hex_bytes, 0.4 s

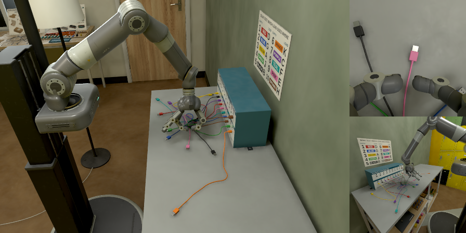R 31 814 1092, -1 92 -39, -100 -1 0, 12, tips 0 -19 158, 30 125 157, 0 16 160, -30 124 157. Base. Camera 893, -3 55 83, 100 5 0

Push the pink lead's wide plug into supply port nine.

7318439EF77A667987EC0800800800800800800800800800800800800800800800
